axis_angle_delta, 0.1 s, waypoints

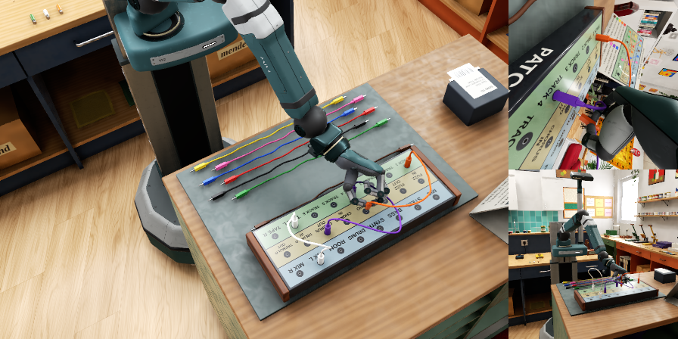R 740 271 107, 80 -26 -54, 31 95 0, 1, tips 18 35 106, 18 56 109, 6 45 63. Base. Camera 1245 -135 1147, -56 16 -81, 38 92 -7

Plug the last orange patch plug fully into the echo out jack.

position: -0.1 0.0 -0.1; rotation: 0.32 0.31 0.90 0.2; gripper: 0.0; thumb: 0.0 0.6 -0.2; index: 0.1 -0.6 -0.3; middle: 0.0 0.0 0.0
base: 0.0 0.0 0.0
